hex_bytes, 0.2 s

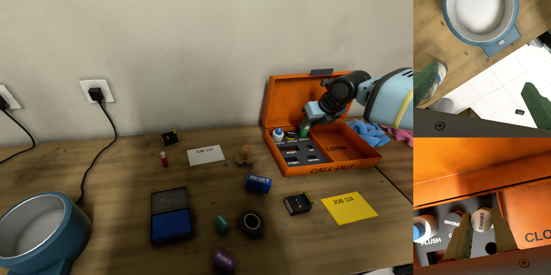R 366 428 524, -5 93 37, 99 0 14, 25. L -409 261 83, 0 100 0, 76 0 -65, 110. Base. Head -9 43. Camera 1312, 0 68 73, 100 0 0

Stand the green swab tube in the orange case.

7ED802830800800800CA9800800800800800800000800800800800800
